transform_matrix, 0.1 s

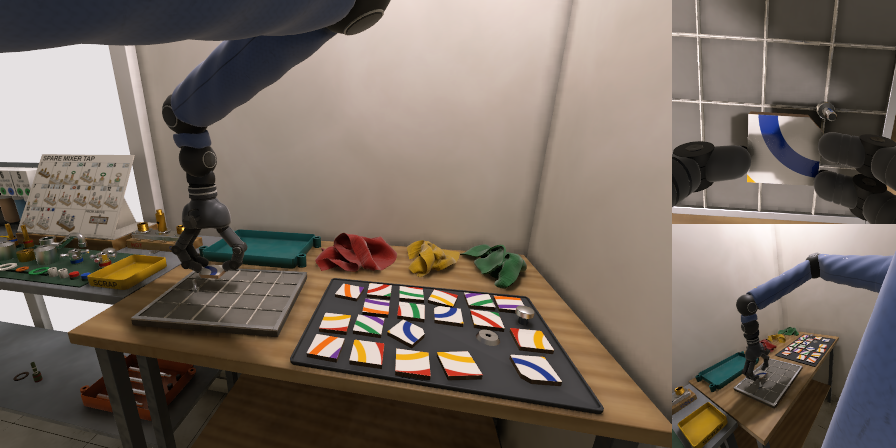R 635 72 63, 0 -1 -100, -44 90 -1, 46, tips 0 -35 159, 15 33 160, -15 33 160. Base. Camera 225 -571 390, 79 54 -29, 56 -83 -1
matrix: -0.898 -0.440 0.001 0.635 -0.440 0.898 -0.011 0.072 0.003 -0.010 -1.000 0.063; gripper: 0.046; thumb: 0.000 -0.035 0.159; index: 0.015 0.033 0.160; middle: -0.015 0.033 0.160
base: 0.000 0.000 0.000

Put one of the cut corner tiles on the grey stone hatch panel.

matrix: -0.898 -0.440 -0.002 0.634 -0.440 0.898 -0.001 0.079 0.002 0.000 -1.000 0.060; gripper: 0.031; thumb: 0.000 -0.030 0.157; index: 0.015 0.030 0.159; middle: -0.015 0.030 0.159
